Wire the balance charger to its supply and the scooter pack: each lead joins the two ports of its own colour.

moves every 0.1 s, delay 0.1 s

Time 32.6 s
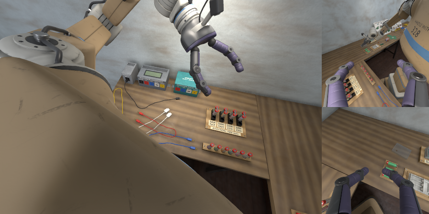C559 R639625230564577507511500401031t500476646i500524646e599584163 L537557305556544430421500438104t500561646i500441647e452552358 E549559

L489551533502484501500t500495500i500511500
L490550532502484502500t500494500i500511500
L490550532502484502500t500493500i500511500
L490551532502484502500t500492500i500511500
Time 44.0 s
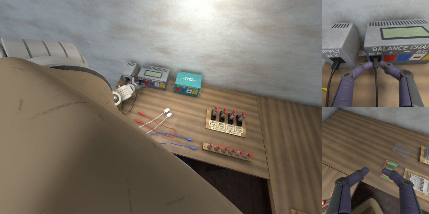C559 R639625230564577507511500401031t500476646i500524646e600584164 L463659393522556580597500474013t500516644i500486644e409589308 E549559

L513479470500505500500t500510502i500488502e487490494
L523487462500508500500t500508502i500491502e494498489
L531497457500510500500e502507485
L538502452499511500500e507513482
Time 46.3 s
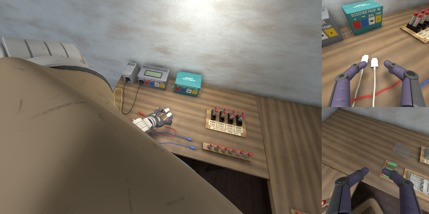C559 R639625230564577507511500401031t500476646i500524646e600584164 L507661333555559559573500432040t500529646i500472646e417600286 E549559

L499499500
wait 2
L500504501t500497500i500504500
L501510503t500491498i500513497
L503517504t500496499i500506499
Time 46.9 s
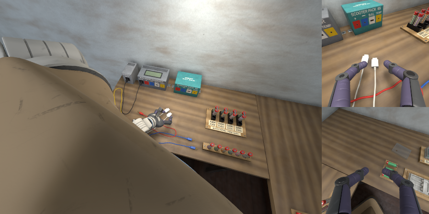C559 R639625230564577507511500401031t500476646i500524646e600584164 L508662333555559559573500432037t500527646i500474646e417600287 E549559

L504521505t500501501i500499501
L504519505t500503502
L503513504t500501501
L501506501
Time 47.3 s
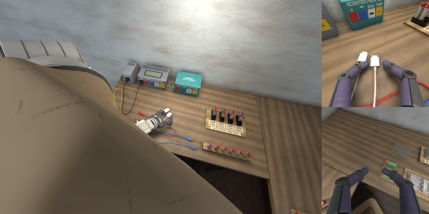C559 R639625230564577507511500401031t500476646i500524646e600584164 L509670336555559559573500432033t500526646i500476646e422602287 E549559

hold
hold
Lt500495500i500505500
hold
Lt500495500i500505500
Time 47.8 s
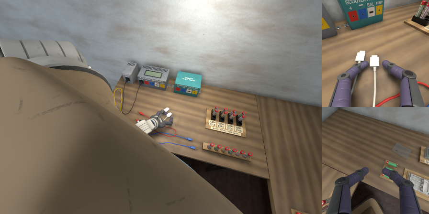C559 R639625230564577507511500401031t500476646i500524646e600584164 L510671336555559559573500432033t500525646i500476647e423603288 E549559

Lt500494500i500505500
L498501500i500505500
Lt500494500i500505500
Li500501500
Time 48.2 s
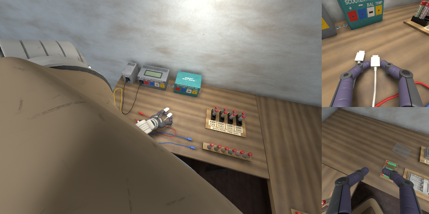C559 R639625230564577507511500401031t500476646i500524646e600584165 L510671336555559559573500432021t500519647i500482647e423603288 E549559

L498501500500499501500t500483492i500523489
Lt500468482i500543472
Lt500459471i500553455
Lt500461473i500552456
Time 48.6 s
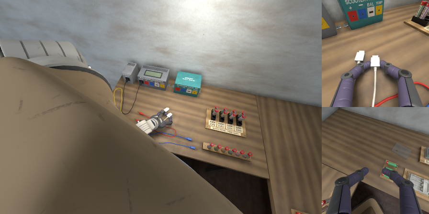C559 R639625231564577507511500401031t500476646i500524646e600584165 L510671336555559559573500432016t500516646i500484646e423603287 E549559

Li500553456
hold
hold
L497492501
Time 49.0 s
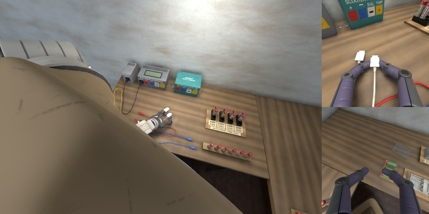C559 R639625230564577507511500401031t500476646i500524646e600584164 L510671336555559559574500432015t500515645i500484646e423603287 E549559

L496482503500499500500e492496505
L493468511500496499500t500464477i500552459e488494506
L488461520501492499500t500469482i500547468e488494504
L480467534501487499500t500474486i500541475e494496503
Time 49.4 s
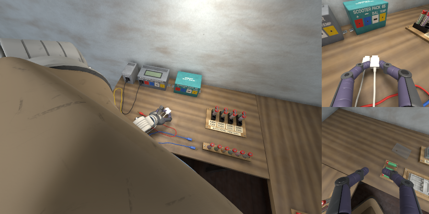C559 R639625230564577507511500401031t500476646i500524646e600584164 L508662339553559561576499435015t500515645i500484646e420601288 E549559

L474477546502482499500t500476488i500538478e500500505
L471490555503479499500t500472485i500543473e508504508
L471499559503479499500t500468481i500547467
L475507560503480499500t500465477i500550461
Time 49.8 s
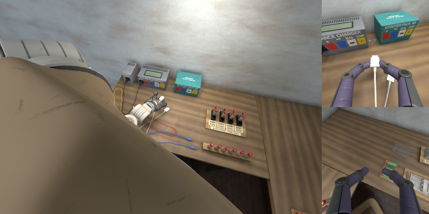C559 R639625230564577507511500401031t500476646i500524646e600584164 L497655359536556574590500456015t500515645i500484646e419601291 E549559

L481513555502484499500t500462474i500553455
L489512541501489500500
L494509526500494500500
L497504511500497500500
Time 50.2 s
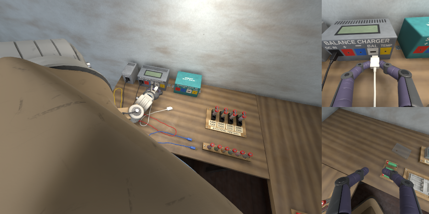C559 R639625230564577507511500401031t500476646i500524646e600584164 L490660380521554581597500476015t500515645i500484646e428604297 E549559

Lt500464477i500551459
Lt500469482i500547467
L500499499t500474486i500541475
Lt500480490i500534482
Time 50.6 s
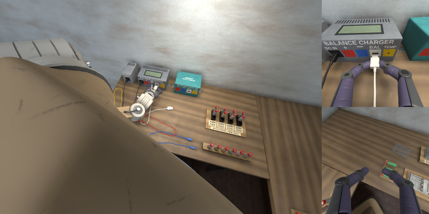C559 R639625230564577507511500401031t500476646i500524646e600584164 L489660382519554582597500477015t500515645i500484646e429604298 E549559

Lt500482492i500530485
hold
hold
hold
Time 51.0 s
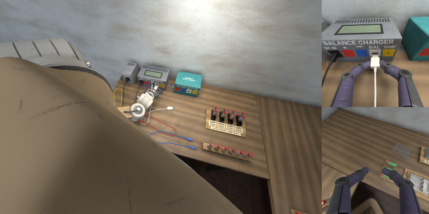C559 R639625230564577507511500401031t500476646i500524646e600584164 L490661381519554582597500477016t500516646i500484646e430605298 E549559

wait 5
L500499503501500500500
L500499506
L500499506
L500499505
L501499505
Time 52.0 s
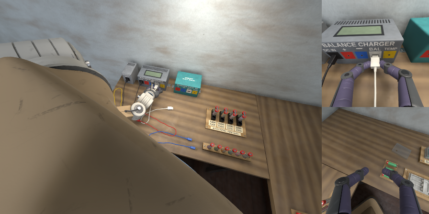C559 R639625230564577507511500401031t500476646i500524646e600584164 L490661383519554582597500477016t500516646i500484646e430605299 E549559

L501498506
L502498509t500477489i500535480e503499509
L502499511501500500500t500473486i500540475
L502499512t500469482i500544470
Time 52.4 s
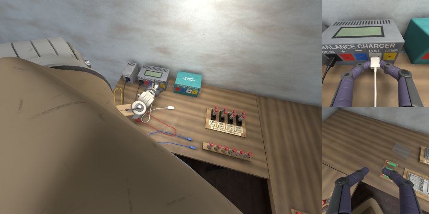C559 R639625230564577507511500401031t500476646i500524646e600584165 L491661386519554582597500477016t500516645i500484646e431605301 E549559

L502498513t500466479i500547465
L501498510t500463476i500551459
L501499511t500462474i500552458
hold
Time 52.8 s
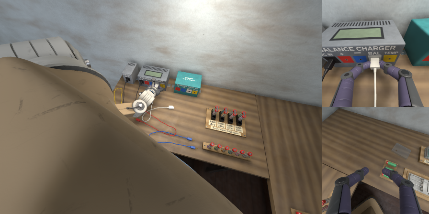C559 R639625231564577507511500401031t500476646i500524646e600584165 L491661388519554582597501477015t500515645i500484645e432605303 E549559

hold
hold
hold
hold
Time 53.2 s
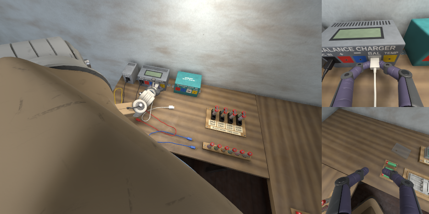C559 R639625231564577507511500401031t500476646i500524646e600584166 L491661388519554582597501477014t500514644i500484645e432605303 E549559

hold
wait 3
L500498505
L498498501t500470483i500544472
L498499500t500489496i500517494
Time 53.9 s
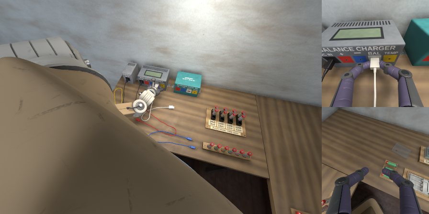C559 R639625231564577507511500401031t500476646i500524646e600584166 L491661387519554582597501477014t500515644i500484645e432605303 E549559

Lt500501500i500499500
Lt500502500i500497500
L499499501t500502500
Lt500501499
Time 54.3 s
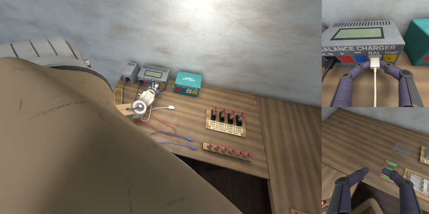C559 R639625230564577507511500401031t500476646i500524646e600584164 L491661386519553582597501477020t500517645i500481646e432605301 E549559

hold
hold
hold
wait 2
L500491495500501500500
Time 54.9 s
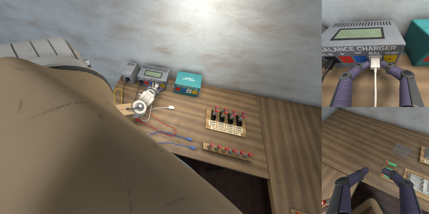C559 R639625230564577507511500401031t500476646i500524646e600584164 L491661386519553582597500477022t500519644i500481646e432605301 E549559

L501481490501503500500
L508472481503509500500
L518468474505517501500t500507501i500494500e475489501
L528473471507525500500t500509501i500492500e473485510
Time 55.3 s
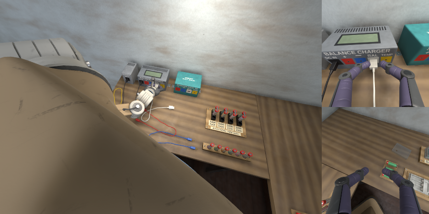C559 R639625230564577507511500401031t500476646i500524646e600584164 L492654382524552582596501471022t500519644i500480646e427603300 E549559

L537481472509533500500i500493501
L540490475508538500500t500504501i500496501
L538497477505542500500t500502501
L526507478500545502500i500499500
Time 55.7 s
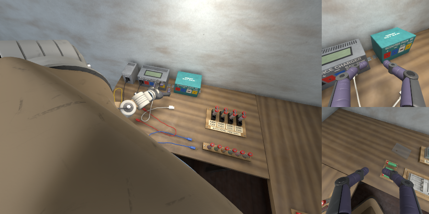C559 R639625230564577507511500401031t500476646i500524646e600584164 L508646371557544570575508434038t500527645i500473646e417596307 E549559

L511517477495545505500t500501500i500499500
L494529474492543508500
L482534472491538510500
L479526478492527508500
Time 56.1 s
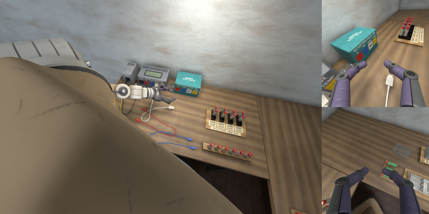C559 R639625230564577507511500401031t500476646i500524646e600584164 L515653360584550523522508403041t500529646i500472647e414584325 E549559

L484513486494516506500
L491505492497508504500
hold
hold
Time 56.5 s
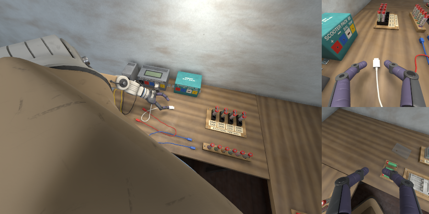C559 R639625230564577507511500401031t500476646i500524646e600584164 L509661352581558496495500400041t500529646i500472647e417581331 E549559

L500499499
hold
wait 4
L501498498
hold
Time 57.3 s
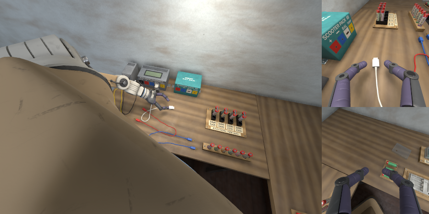C559 R639625230564577507511500401031t500476646i500524646e600584164 L509661352581558496494500400041t500529646i500472647e417581332 E549559

hold
hold
L501504498t500497499i500504499
L504509498t500491498i500514497
L507517498t500496500i500506499
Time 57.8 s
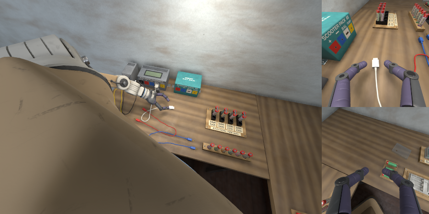C559 R639625230564577507511500401031t500476646i500524646e600584164 L509661352581558496494500400040t500528646i500472646e418581331 E549559

L508521498t500490498i500514496
L507519497t500502502i500495502
L505513498t500503501
L502507497i500491503
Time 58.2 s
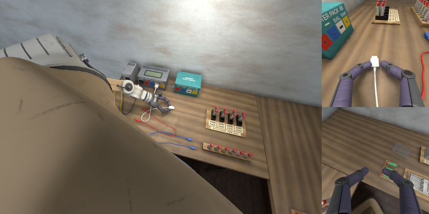C559 R639625230564577507511500401031t500476646i500524646e600584164 L512669351581558495494500400019t500520644i500484644e424587330 E549559

hold
L499500499t500502501
Lt500497501i500504501
hold
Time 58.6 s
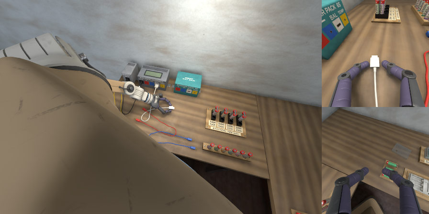C559 R639625230564577507511500401031t500476646i500524646e600584164 L513671351581558496494500400029t500523646i500477646e426588329 E549559

Lt500496500i500505500
Lt500494500i500506500
Lt500494500i500506500
Lt500494500i500506500
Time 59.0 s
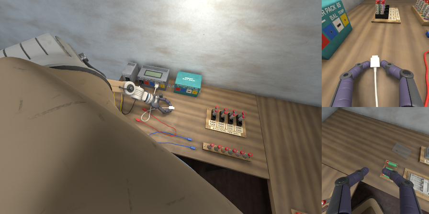C559 R639625230564577507511500401031t500476646i500524646e600584164 L513671351581558496494500400022t500519647i500481647e426588330 E549559

Lt500498499i500503499
Lt500483492i500526488
Lt500468481i500545470
Lt500459472i500553454
Lt500461473
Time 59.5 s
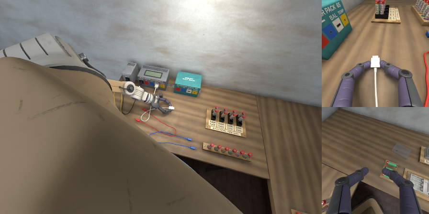C559 R639625230564577507511500401031t500476646i500524646e600584164 L513671351581558495494500400016t500516645i500484646e426588329 E549559

Lt500462474i500553455
hold
hold
L497492498
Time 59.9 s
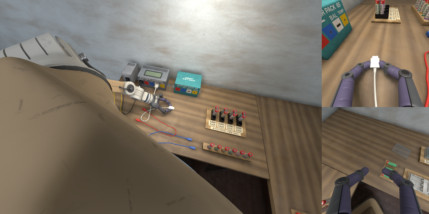C559 R639625230564577507511500401031t500476646i500524646e600584164 L513671351581558496494500400015t500515645i500484646e426589329 E549559

L497483496e488489505
L497469495t500464477i500552458e481481507
L498462492499499500500t500469482i500547467e478478507
L506466495500495499500t500474487i500541475e485486503
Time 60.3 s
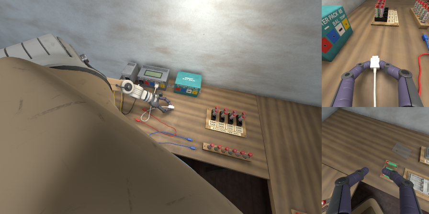C559 R639625230564577507511500401031t500476646i500524646e600584164 L513665350581559496495500400015t500515645i500484646e421584331 E549559

L517476501500490499500t500476488i500538477
L533485510501478499500t500472485i500543472
L545491515501467499500t500468481i500547466
L538494512501464499500t500472485i500543472
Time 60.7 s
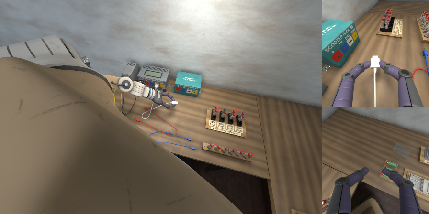C559 R639625230564577507511500401031t500476646i500524646e600584164 L520654351581558509511500401015t500516645i500484646e418583329 E549559

L526496506501465500500t500468481i500547466
L519498504501464500500t500465478i500550460
L519499504501461500500t500462474i500553454e557538449
L520502506501460500500e577531452
